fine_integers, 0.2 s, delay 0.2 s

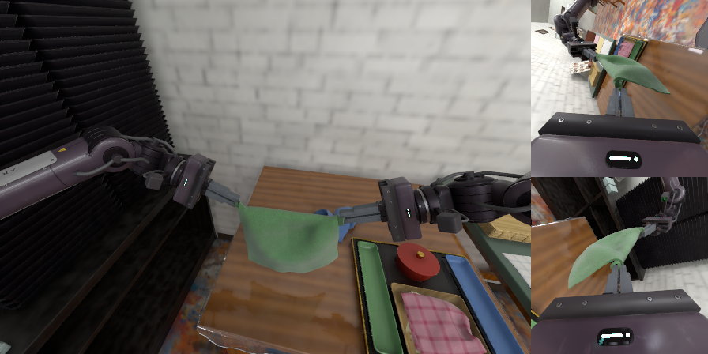R 475 -82 960, 0 91 -41, 35 38 86, 2. L 472 164 962, 0 -91 -41, -34 39 -86, 2. Base. Head 12 36. Camera 140 19 1285, 79 17 -59, 21 -98 0
47456,-8197,95983,-4323,-24463,-15847,215,47229,16441,96163,4234,-24566,15824,237,0,0,0,2108,6286

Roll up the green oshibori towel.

50851,-8797,94328,-4293,-24727,-15622,313,50668,16117,94426,4222,-24709,15693,375,2,-9,-1,2105,6292
